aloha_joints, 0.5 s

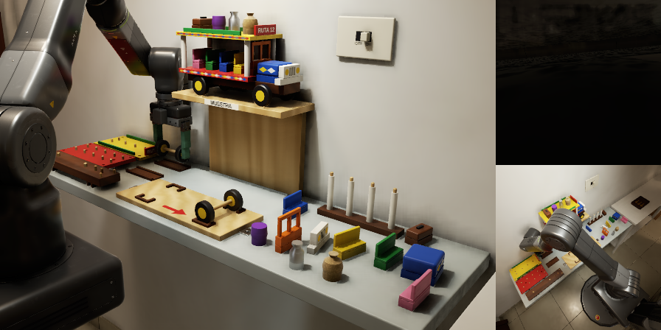R joints -30 52 74 0 54 31, 587 226 844, 0 0 -100, -2 -100 0, 93. Torso joints 433. Base. Camera -253 -732 1222, 73 61 -32, 64 -77 1
[-0.519, 0.900, 1.298, -0.002, 0.945, 0.543, 0.85, 0.433, 0.000, 0.000, 0.000]

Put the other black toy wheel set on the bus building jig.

[-0.589, 0.758, 1.439, -0.003, 0.947, 0.377, 0.76, 0.433, 0.000, 0.000, 0.000]
